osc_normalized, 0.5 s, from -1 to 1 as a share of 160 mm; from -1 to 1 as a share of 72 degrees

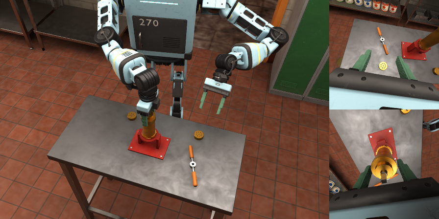R 570 20 203, 0 0 -100, -98 22 0, 67. L 486 270 197, 71 -22 -67, -30 -96 1, 66. Base. Camera 1328 171 1140, -65 -7 -76, -13 99 1

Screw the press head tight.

[0.000, -0.006, 0.004, 0.000, 0.001, 0.405, -0.31, 0.000, 0.000, 0.000, 0.000, 0.000, 0.000, -0.20, 0.000, 0.000, 0.000]
